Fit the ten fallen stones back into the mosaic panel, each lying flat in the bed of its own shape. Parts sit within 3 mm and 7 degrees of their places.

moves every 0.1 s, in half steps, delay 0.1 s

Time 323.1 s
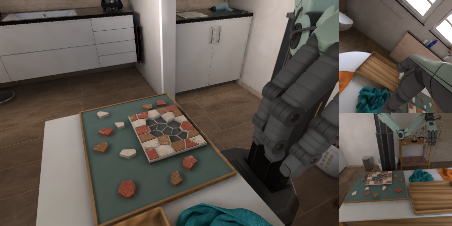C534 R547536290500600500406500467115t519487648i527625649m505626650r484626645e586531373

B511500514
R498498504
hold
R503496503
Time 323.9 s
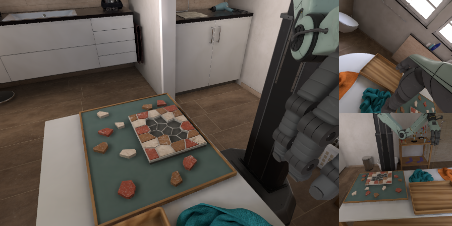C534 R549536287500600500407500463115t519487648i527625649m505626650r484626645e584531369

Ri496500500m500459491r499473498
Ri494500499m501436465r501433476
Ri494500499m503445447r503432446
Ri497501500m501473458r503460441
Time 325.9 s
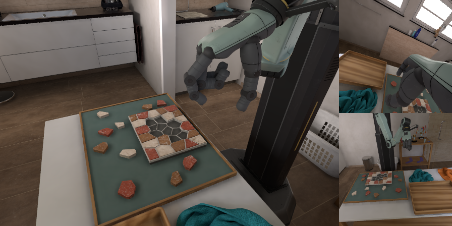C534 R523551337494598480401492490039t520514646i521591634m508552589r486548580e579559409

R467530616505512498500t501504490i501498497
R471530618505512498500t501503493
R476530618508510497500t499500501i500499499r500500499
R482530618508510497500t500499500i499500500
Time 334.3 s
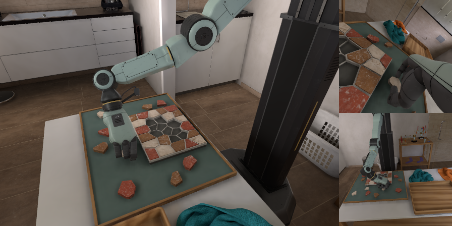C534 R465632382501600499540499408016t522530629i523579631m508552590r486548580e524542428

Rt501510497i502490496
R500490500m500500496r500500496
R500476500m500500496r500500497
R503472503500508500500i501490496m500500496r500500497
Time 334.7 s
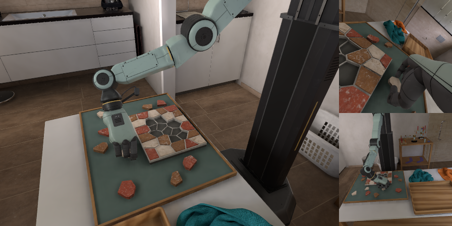C534 R465632382501600499540499408015t523531629i524579631m508552586r486548576e525543428

R511476509500518500500m500500496r500501497
R518482514500526500500
R518484514500528500500m500500496r500501497
R521488517500534500500
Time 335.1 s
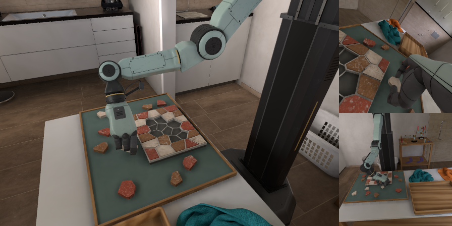C534 R467626384500600499528499404015t523531630i523579631m508552580r486549572e535552432

R526492521500542500500m500501497r500501497
R529492523500544500500
R532492526500550500500
R535494530500558500500m500501499r500501499
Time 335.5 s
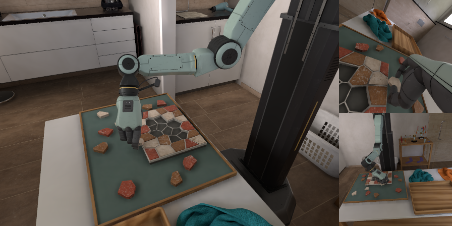C534 R472624388500600499499499400016t523531630i523579631m508553576r486550568e551562437

R540496534500564500500
R544498535500568500500
R544498535500570500500
R540500534499566502500
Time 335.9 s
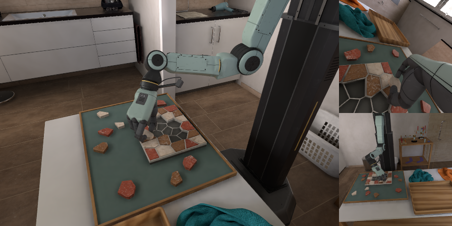C534 R481623395500600499452499412016t523531630i523579631m508554576r486551567e575570443

R539502531502562501500
R537504530502560501500
R534504527502556501500
R532506526500552500500
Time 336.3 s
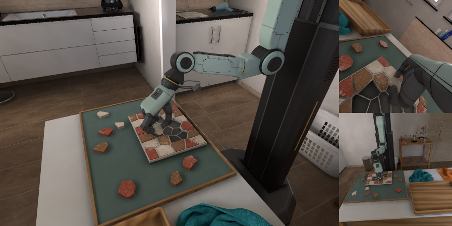C534 R490623403499600499416499446016t523531630i523579631m508554576r486551567e596572447

R529510525500546500500
R524512521502540501500
R515512511502526501500
R507508505500512500500
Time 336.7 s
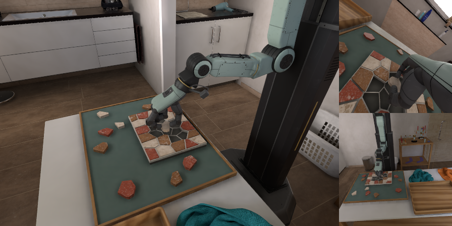C534 R496624408498600500402498480016t523531630i523579631m508554576r486551567e606571451

R503506503501504498500
Rt500510495
hold
hold
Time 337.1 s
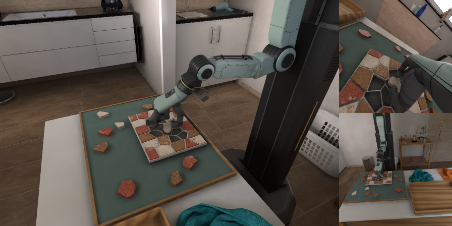C534 R497626409499600500401499485016t523531630i523579631m508554576r486551567e607571452

hold
hold
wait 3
R501506498500502500500
R503512499500504500500
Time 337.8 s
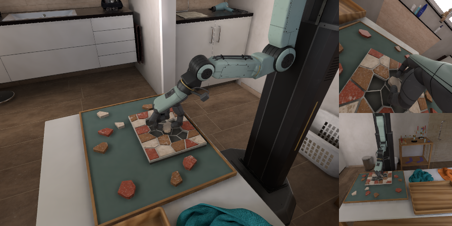C534 R497626409499600500401499485016t523531630i523579631m508554576r486551567e607571452

R503516499
R500516500
R500512500
R500508500
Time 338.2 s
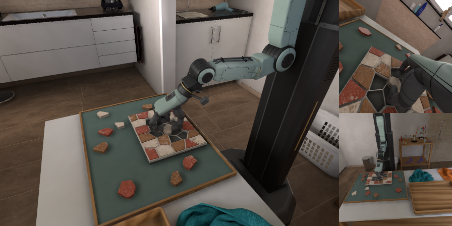C534 R498628409499600500401499487016t523531630i523579631m508554576r486551567e607571452

hold
hold
hold
Rt499509496
hold
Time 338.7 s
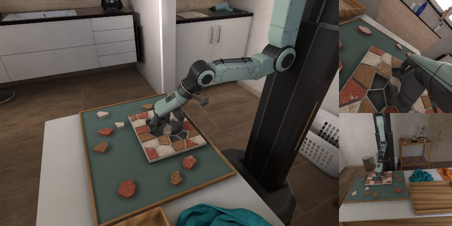C534 R498630409499600500401499487016t523531629i523579631m508554576r486551567e607571452

hold
Rt500505498i501495498
Rt501500500i500499500
Rt501499500i500501500
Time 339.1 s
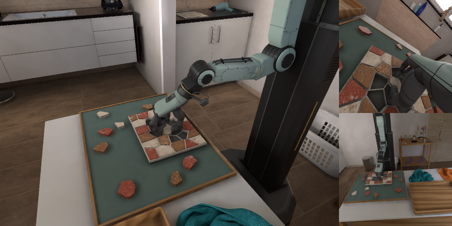C534 R498630409499600500401499487016t522531629i523579631m508554576r486551567e607571452

hold
Rt500498500i500502500
Rt499496499i499505499m500499506r500498505
Rm500499507r500499506
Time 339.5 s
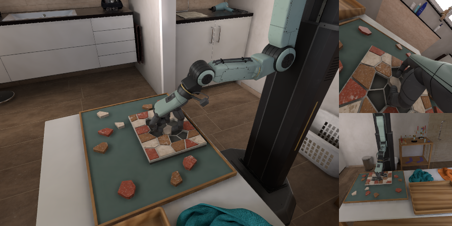C534 R498630409499600500401499487019t523530629i523581632m508554576r486551567e607571452

Rt500499499m500500507r500499506
Rt500501500m500500507r500499507
Rm500500506
Rm500500505r500499504
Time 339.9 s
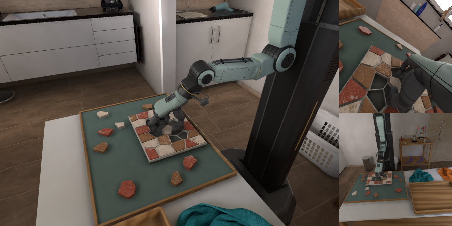C534 R498630409499600500401499487022t522528628i522585631m508553586r486549577e607571452

hold
hold
R497486501500498500500t500499500
R493472501500492500500
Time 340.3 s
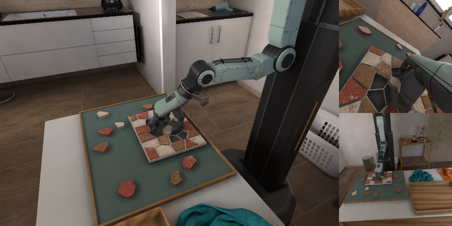C534 R498630409499600500401499487022t522528629i522585631m508553590r486548579e607571452

R479472504502478501500
R464476509504464500500
R456482512506456500500
R454488511506454502500
